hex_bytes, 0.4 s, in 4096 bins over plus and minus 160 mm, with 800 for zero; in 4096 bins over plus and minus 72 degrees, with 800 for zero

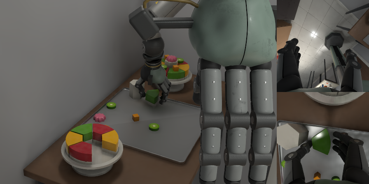R 86 703 1285, 7 97 25, 97 -1 -23, 56, tips 0 -38 145, 23 36 147, 0 35 147, -23 36 147. L 92 225 347, 0 100 0, -6 0 100, 126, tips 0 76 145, 23 -74 147, 0 -74 147, -23 -74 147. Base. Camera 741, 2 47 88, 100 -4 0

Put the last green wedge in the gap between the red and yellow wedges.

800800800800800800ACD80082D8018007B48018007B48018007B4801800800800800800800000800800800800800800800800800800800800800800800
